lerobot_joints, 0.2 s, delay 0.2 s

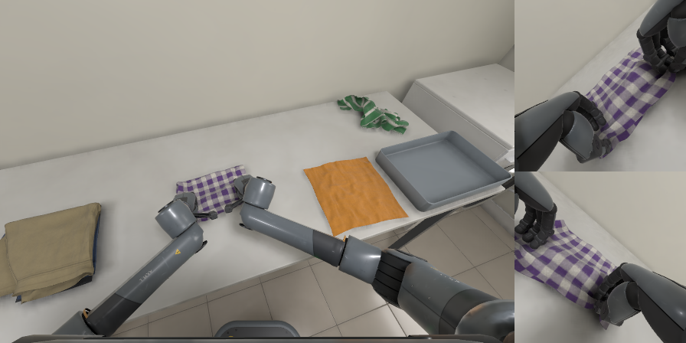R joints 28 17 -62 83 2 -54 52, 545 50 820, 3 1 -100, 93 36 3, 0, tips 17 44 121, 24 58 124, 6 57 124, -13 53 121. L joints -5 31 -36 107 -12 -64 63, 483 215 819, 2 3 -100, -96 -26 -2, 25, tips 17 -26 123, 25 -67 124, 6 -67 124, -14 -67 121. Torso joints 756. Base. Head 0 52. Camera 125 0 1504, 62 0 -78, 0 -100 0
{"right_j1.pos": 27.8, "right_j2.pos": 17.3, "right_j3.pos": -61.9, "right_j4.pos": 83.5, "right_j5.pos": 2.4, "right_j6.pos": -53.8, "right_j7.pos": 52.5, "right_grip.pos": 0, "right_thumb_x.pos": 17.0, "right_thumb_y.pos": 44.3, "right_thumb_z.pos": 120.6, "right_index_x.pos": 24.5, "right_index_y.pos": 57.8, "right_index_z.pos": 123.9, "right_middle_x.pos": 5.6, "right_middle_y.pos": 56.8, "right_middle_z.pos": 123.7, "right_ring_x.pos": -13.1, "right_ring_y.pos": 53.5, "right_ring_z.pos": 121.1, "left_j1.pos": -4.7, "left_j2.pos": 31.4, "left_j3.pos": -36.1, "left_j4.pos": 106.6, "left_j5.pos": -12.4, "left_j6.pos": -63.7, "left_j7.pos": 63.2, "left_grip.pos": 26, "left_thumb_x.pos": 16.9, "left_thumb_y.pos": -26.2, "left_thumb_z.pos": 123.2, "left_index_x.pos": 25.4, "left_index_y.pos": -67.1, "left_index_z.pos": 124.2, "left_middle_x.pos": 5.6, "left_middle_y.pos": -67.5, "left_middle_z.pos": 124.1, "left_ring_x.pos": -14.4, "left_ring_y.pos": -67.3, "left_ring_z.pos": 120.9, "t1.pos": 755.9, "forward.pos": 0.0, "left.pos": 0.0, "turn_left.pos": 0.0, "pan.pos": 0.0, "tilt.pos": 51.7}

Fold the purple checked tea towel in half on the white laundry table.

{"right_j1.pos": 27.9, "right_j2.pos": 17.2, "right_j3.pos": -61.9, "right_j4.pos": 83.1, "right_j5.pos": 2.6, "right_j6.pos": -53.7, "right_j7.pos": 52.4, "right_grip.pos": 0, "right_thumb_x.pos": 20.1, "right_thumb_y.pos": 63.0, "right_thumb_z.pos": 111.5, "right_index_x.pos": 23.5, "right_index_y.pos": 43.9, "right_index_z.pos": 117.9, "right_middle_x.pos": 5.6, "right_middle_y.pos": 50.4, "right_middle_z.pos": 120.9, "right_ring_x.pos": -13.3, "right_ring_y.pos": 53.9, "right_ring_z.pos": 121.2, "left_j1.pos": -4.6, "left_j2.pos": 31.0, "left_j3.pos": -36.3, "left_j4.pos": 105.3, "left_j5.pos": -12.7, "left_j6.pos": -62.7, "left_j7.pos": 63.5, "left_grip.pos": 26, "left_thumb_x.pos": 17.0, "left_thumb_y.pos": -26.1, "left_thumb_z.pos": 123.2, "left_index_x.pos": 25.4, "left_index_y.pos": -67.0, "left_index_z.pos": 124.2, "left_middle_x.pos": 5.6, "left_middle_y.pos": -67.2, "left_middle_z.pos": 124.1, "left_ring_x.pos": -14.3, "left_ring_y.pos": -67.0, "left_ring_z.pos": 120.8, "t1.pos": 755.7, "forward.pos": 0.0, "left.pos": 0.0, "turn_left.pos": 0.0, "pan.pos": -0.2, "tilt.pos": 51.7}
